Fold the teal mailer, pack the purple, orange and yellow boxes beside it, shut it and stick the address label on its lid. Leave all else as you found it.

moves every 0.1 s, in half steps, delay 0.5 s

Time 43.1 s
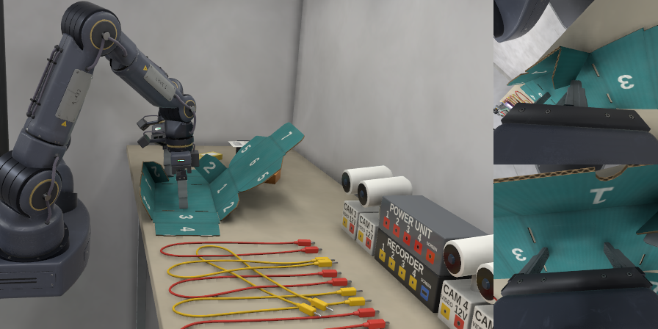C515 R471621599509600501485500599108e427518547 L461612626507589454543539582000e392522671

R525476389545492494460 L499508487520562485500
R530482388542494495460 L501510488521564483540
R551492404531496497460 L502512487518562484538
R575502418521496497460 L504518483518564484540
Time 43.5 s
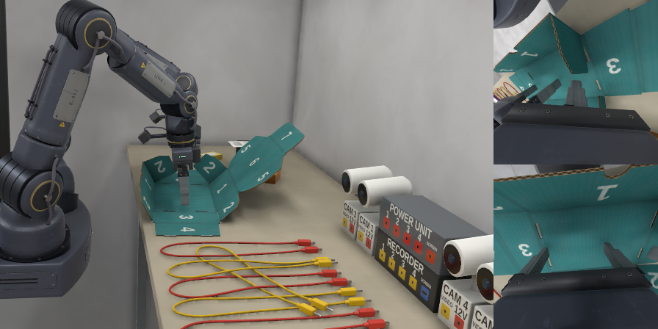C515 R472614593509599511484491598093e423516535 L467610628505591459545534583000e396523671

R599512439511496498460 L507528476520564485529
R612516463504498498460 L507536471519558486518
R616514489 L506536477512540489500
R608508508498500499500 L502532487506520495500
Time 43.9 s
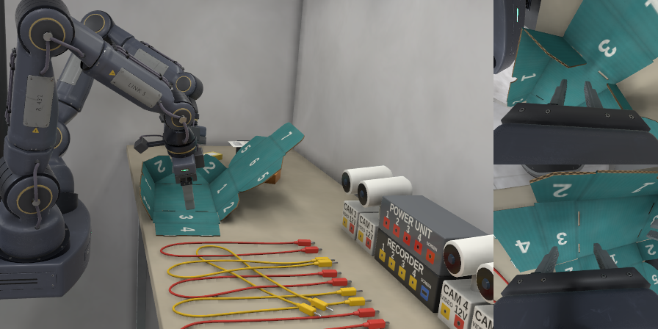C515 R480610569512591540479463591055e414516514 L467612625500596472581516556048e401524671

R567502512 L498528496
R520500506 L498524499
L496524499500500500500
R499500502
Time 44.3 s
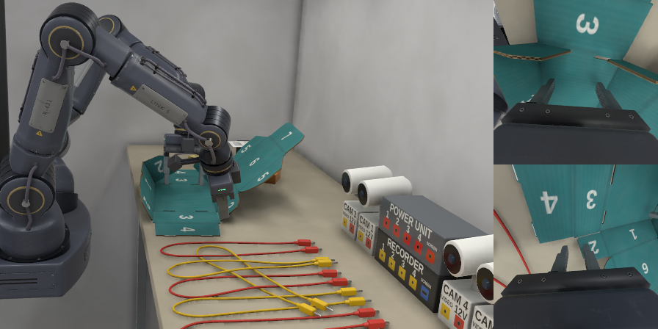C515 R504613560512588545478458588023e431521518 L469619619501599485598502519080e410527668

L496524499
hold
R497500505
R486500534
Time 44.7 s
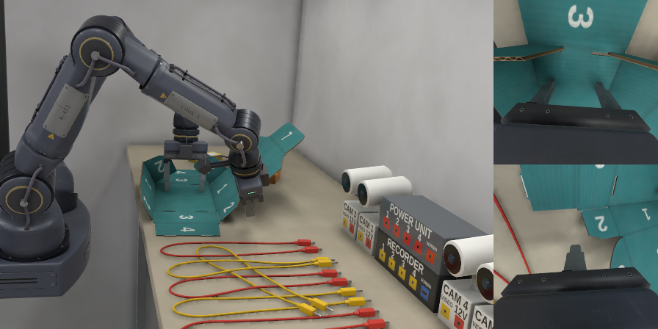C515 R512614561512589545478459588000e438524521 L469621619502599486599500515079e411527667

R470500562
R446498551 L496524499497500501500
R427494523
R411498517
R516496498499502497500 L499500502500500500500
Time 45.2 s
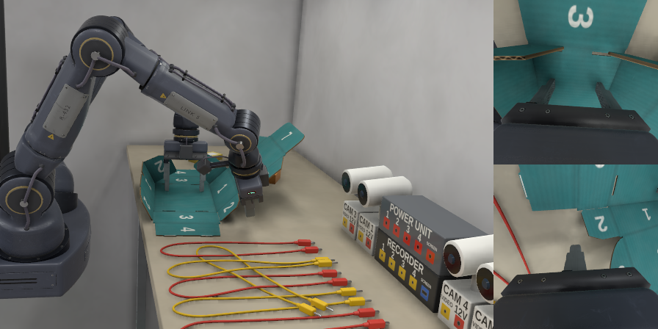C515 R512614563512589545478459588000e438524522 L469621619502599487599500515079e411527667

hold
R528502495500500500500 L503500499
hold
hold
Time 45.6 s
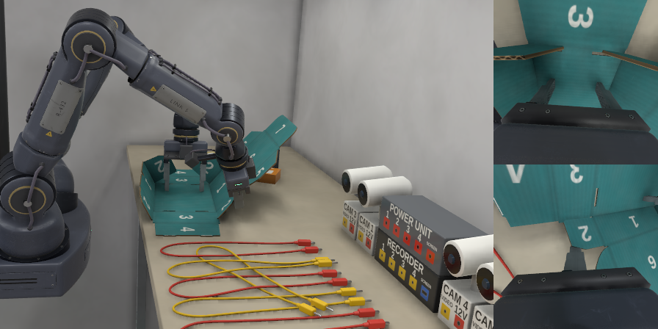C515 R500613571513589545478459588000e429519520 L469621619502599487599500515080e411527667

hold
L497508501
R493500500 L497516501
R467502502
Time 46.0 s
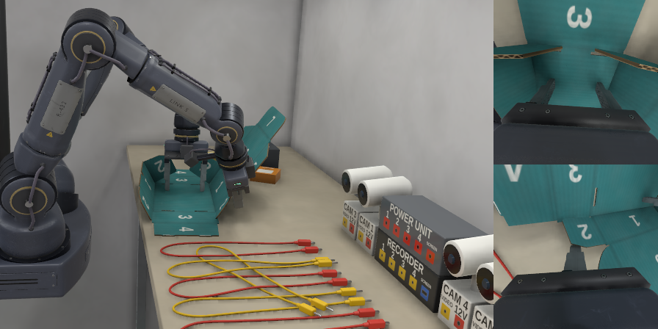C515 R505612570515588544478459589000e433521522 L469621619502599487599500515080e411527667

R441506506501500503500 L497516501
R431506513499498504500
R431502523
R436500541
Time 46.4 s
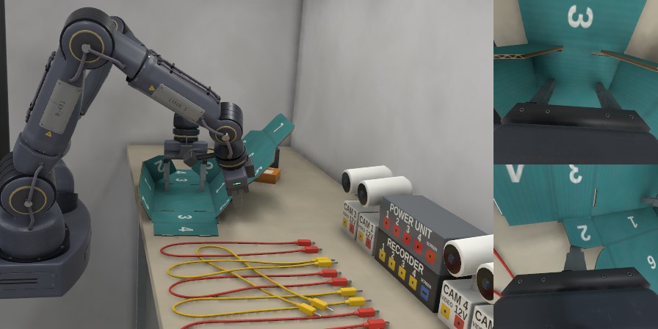C515 R505612570515588545478459589000e432520521 L469621619502599487599500515080e411527667

R447500556502500501500
R473504569506500502500
R494508576509498501500
R507512575506498502500
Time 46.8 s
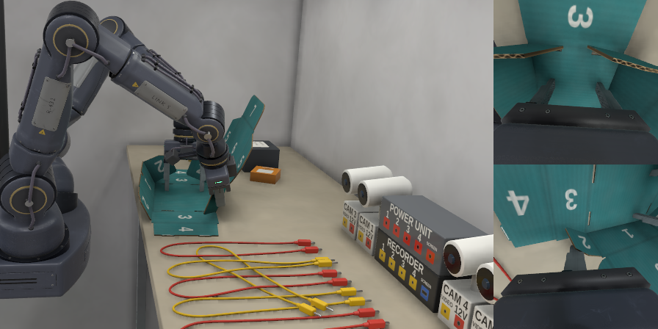C515 R492612572513589545478459588000e424518518 L469621619502599487599500515080e411527667

R510514567
R510512546
R509508523
R507504507
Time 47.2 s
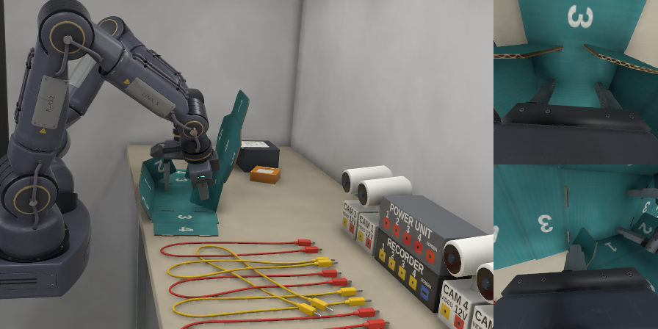C515 R485613586512587548478455587000e425517522 L469621619502599487599500515080e411527667

R501498496
R488486468
R473474443
R447474450497500498500
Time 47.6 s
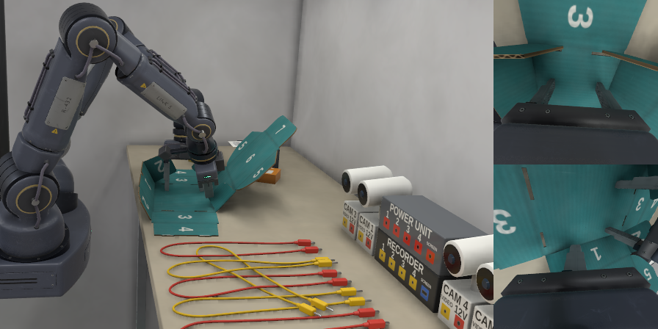C515 R488616596511587549478455586000e431519528 L469621619502599487599500515080e411527667

R427482465493500500500
R435490446492500509500
R458496413492502519500
R473504390493500524500
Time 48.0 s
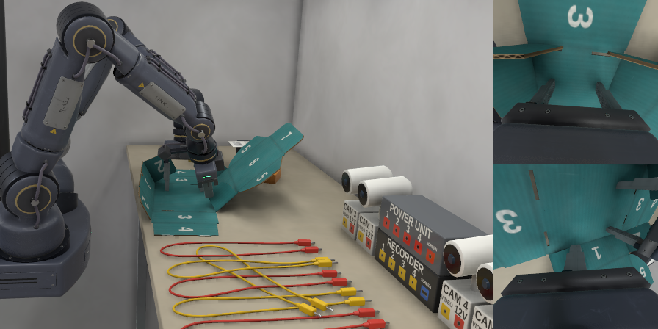C515 R486613590512586549478454586000e427518524 L469621619502599487599500515080e411527667

R474510381495500525500
R450514391496500519500
R420516414
R400512441498500503500
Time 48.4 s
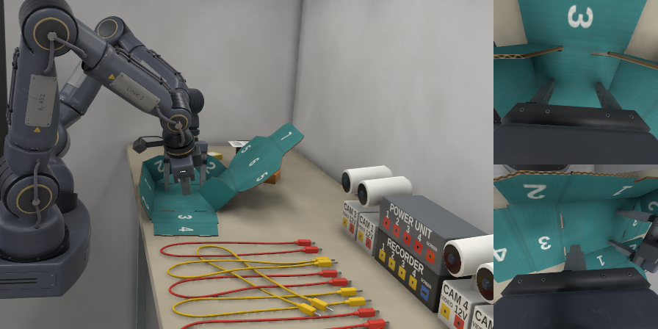C515 R473610577507589544481458589000e414516515 L469621619502599487599500515080e411527667

R398506476
R427502530
R471500572
R518498566
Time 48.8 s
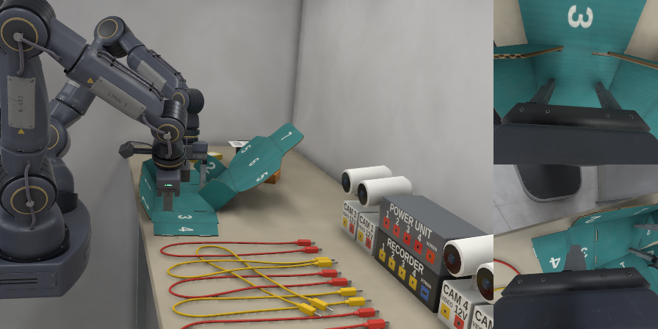C515 R461613555495590543487457589000e403516508 L469621619502599487599500515080e411527667

R551494542
R561492534
R557492541
R543494554
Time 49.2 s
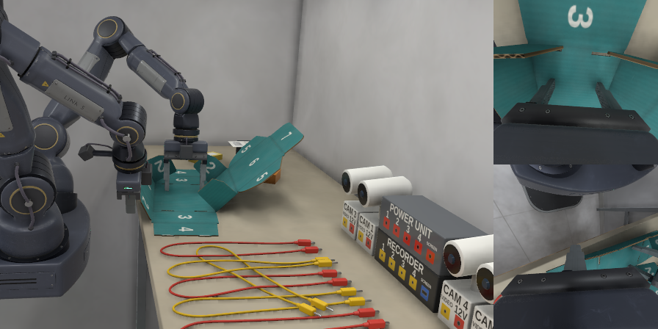C515 R446614559495591542487458590000e392518503 L469621619502599487599500515080e411527667

R533496566
R515504573507500500500
R498512574512500501500
R478516560509500501500
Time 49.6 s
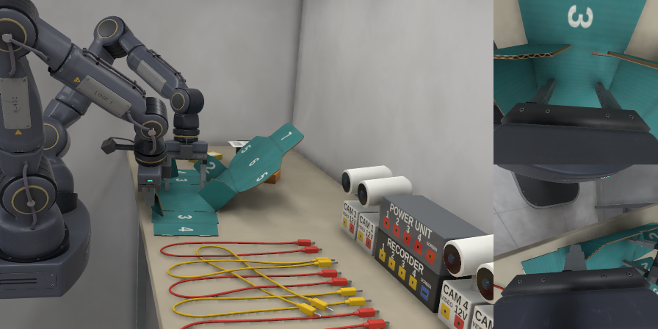C515 R458612567494591542487458590000e406516509 L469621619502599487599500515080e411527667

R465516544
R469510532
R477502523
R488500511
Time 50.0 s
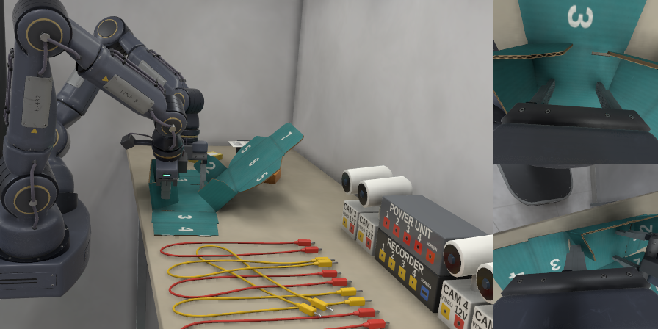C515 R462613583494589545487454588000e416516516 L469621619502599487599500515080e411527667

hold
hold
hold
hold
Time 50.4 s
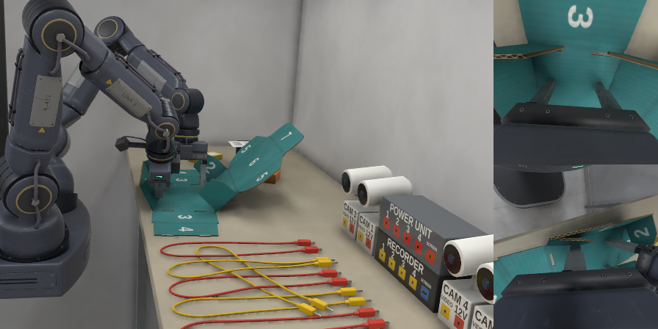C515 R456615591493588547488453587000e418516518 L469621619502599487599500515080e411527667

hold
hold
R498500499
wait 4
R505498496
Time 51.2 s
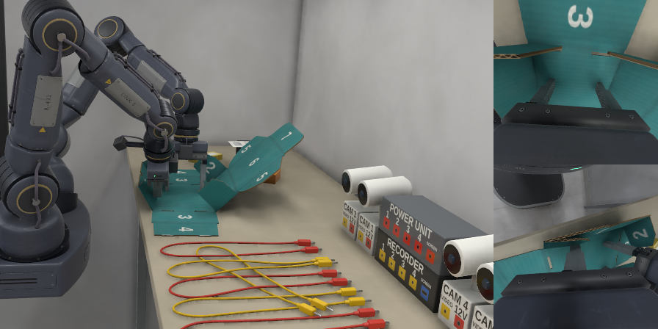C515 R456616591493588547488453587000e418516518 L469621619502599487599500515080e411527667

R527490477
R550480462498500499500
R571472471492500497500
R577468482484500499500
R562474448471500497500
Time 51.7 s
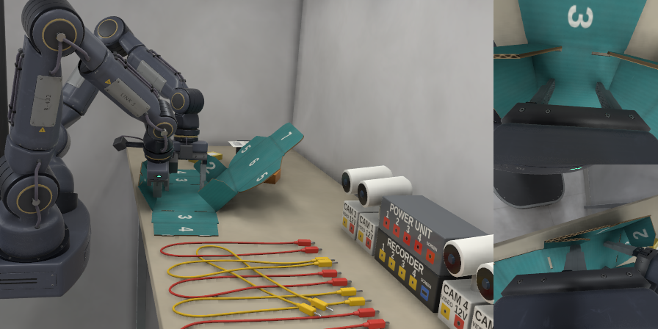C515 R456615590493588547488453587000e418516518 L469621619502599487599500515080e411527667

R545484398461500493500
R532498374464500492500
R526512373467500495500
R522522372470500494500
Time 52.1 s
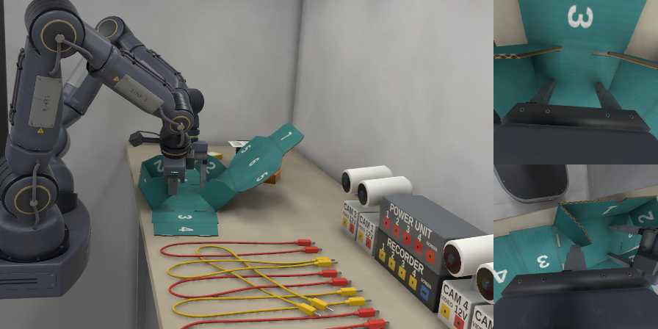C515 R470610584494591541487458590000e421517519 L469621619502599487599500515080e411527667

R518528374475500495500
R511540401481500496500e503500502
R507548437487500498500
R500534471
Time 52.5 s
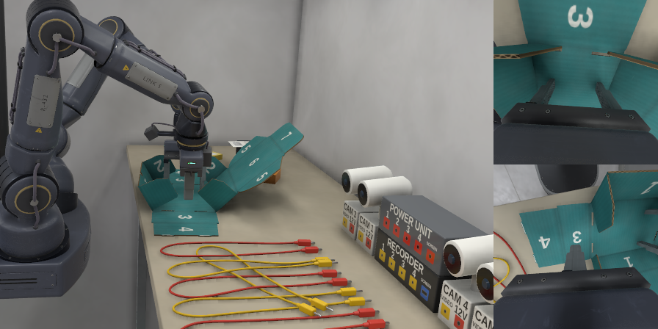C515 R478609559498599516486484598000e418516517 L469621619502599487599500515080e411527667

hold
R497500501498500499500
R499498502
hold
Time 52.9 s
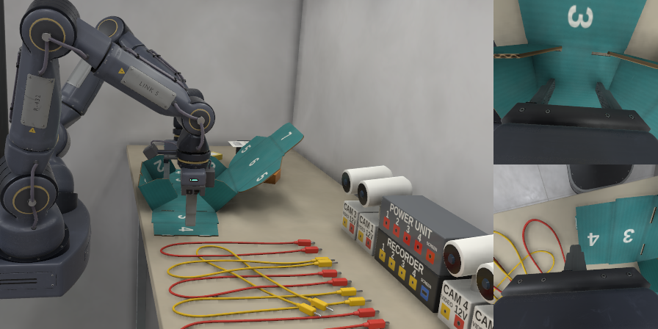C515 R481617538500600502486498599000e419516517 L469621619502599487599500515080e411527667

R499500502 L497518501
R498510506 L497522501
R498520511 L497526501
R497516515 L497528501
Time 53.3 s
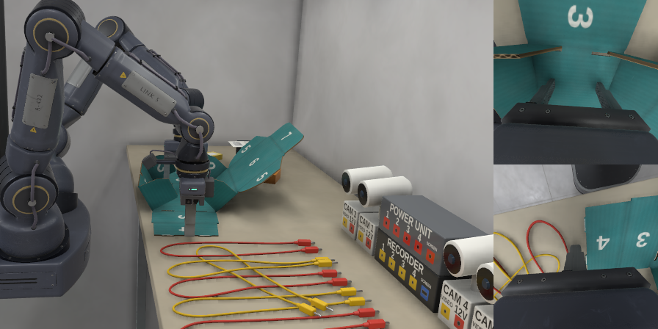C515 R481619537500600500486500599000e419517517 L469621619502599487599500515080e411527667

R498506518
R498502521
R497502522
R498500518
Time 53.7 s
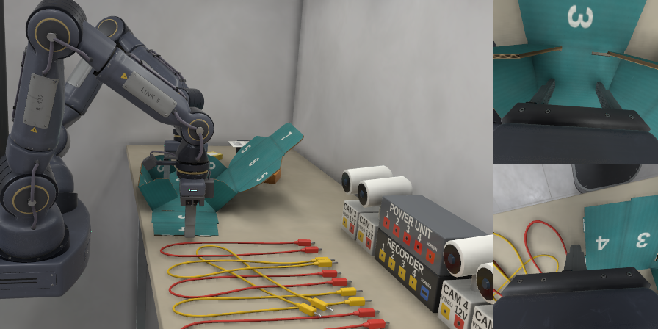C515 R481621538500600500486500599000e421517518 L469621619502599487599500515080e411527667

hold
R498494518
R498490518
R498484518
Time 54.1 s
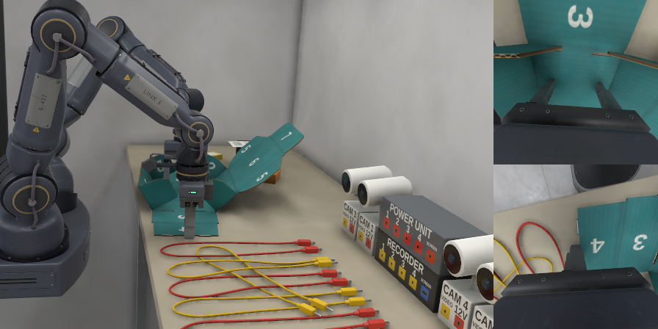C515 R481622540500600499486501599000e422517519 L469621619502599488599500515080e412527667

R496482519
R497478522
R498476521
R498476513
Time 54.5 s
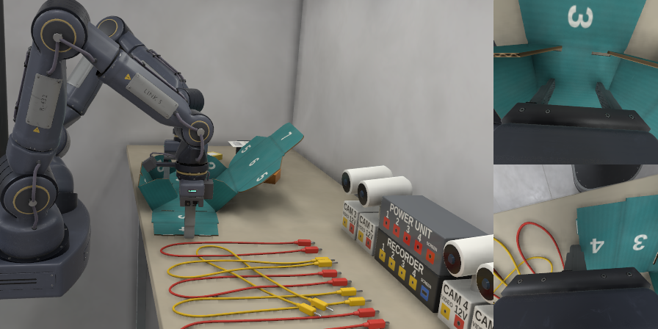C515 R481621540500600498486502599000e421517519 L469621619502599488599500515080e411527667

R498474511
R498474513
R498474518
R495474521
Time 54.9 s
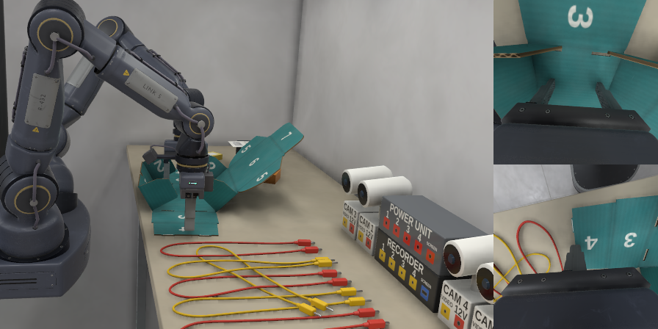C515 R480617544500600499486501599000e419516518 L469621619502599487599500515080e411527667

R500482514
R516512470 L497528501
R533546430
R544560445
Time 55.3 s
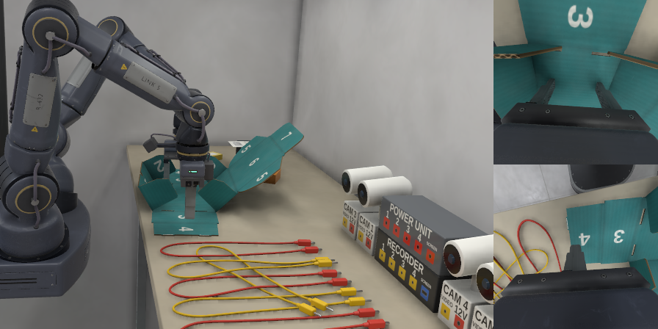C515 R480611547500600500486500599000e417516518 L469621619502599487599500515080e411527667

R548554487
R531532504
hold
hold
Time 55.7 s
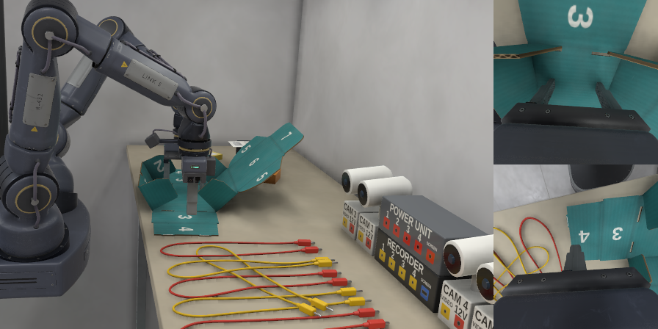C515 R483614541500600500486500599000e419516518 L469621619502599487599500515080e412527667

hold
R468502497
R439504497 L497530501
R453502505
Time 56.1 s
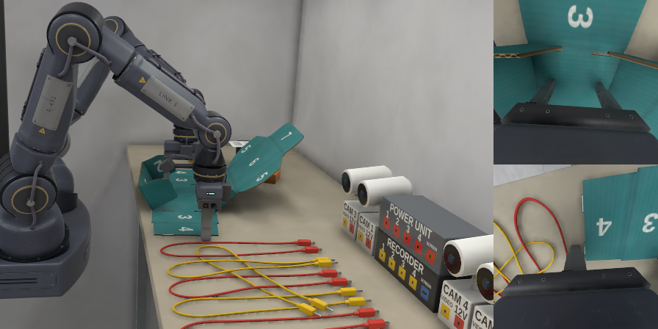C515 R490621539500600500486500599000e428518521 L469621619502599488599500515080e411527667

R483502515
R496502519
R496500519
R498500518
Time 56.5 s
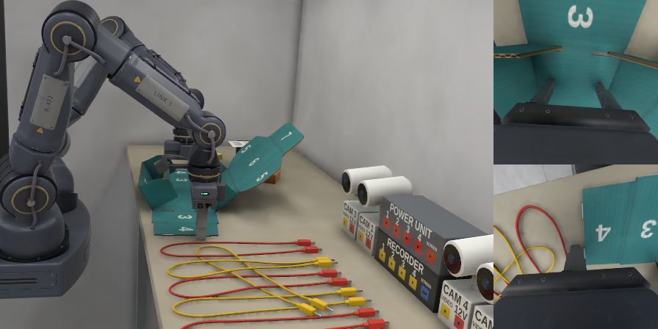C515 R483622539500600500486500599000e423517519 L469621619502599488599500515080e411527667

R498498518
R499494516
R498490518
R498484518
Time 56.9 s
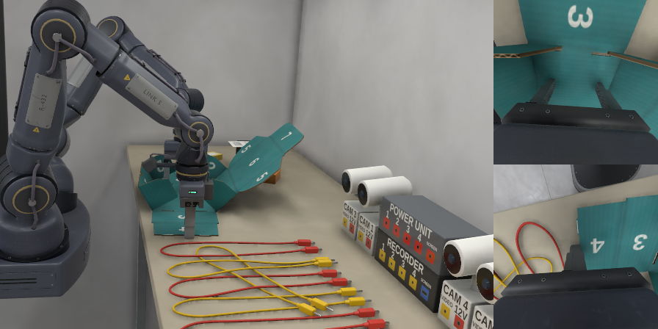C515 R481622540500600499486501599000e422517519 L469621619502599488599500515080e412527667

R496482519
R498480521
R498478521
R497476522
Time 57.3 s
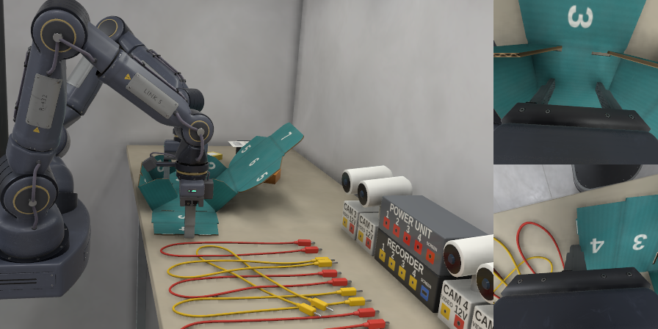C515 R481621540501600498486502599000e421517519 L469621619502599488599500515080e411527667

R498476525
R495476528
R496476531
R496478534
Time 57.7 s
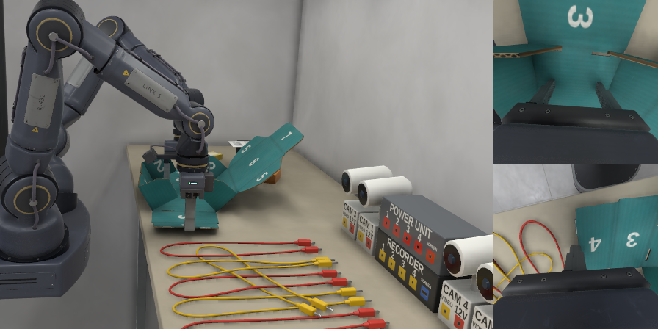C515 R480616542500600498486502599000e419516518 L469621619502599488599500515080e412527667

R498486528
R515518481
R533552438
R545564451
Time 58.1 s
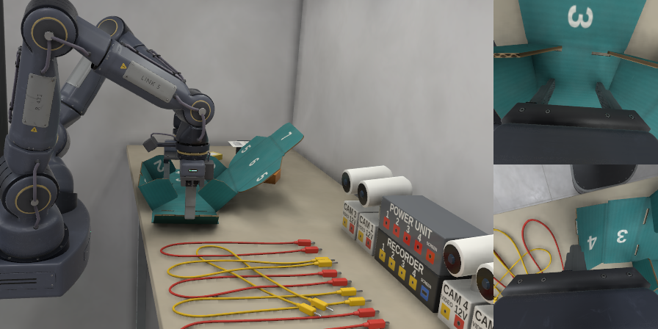C515 R480611545500600498486502599000e417516517 L469621619502599488599500515080e412527667

R548554487
R531530504
R511510502
hold
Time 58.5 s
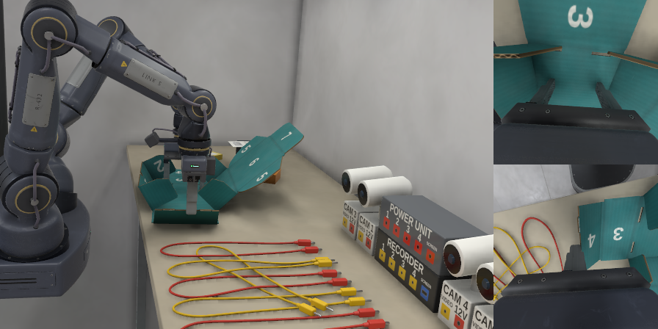C515 R483614541500600500486500599000e419516518 L469621619502599487599500515080e412527667

hold
L498478499498500499504
L498426499497500498510
L498388503
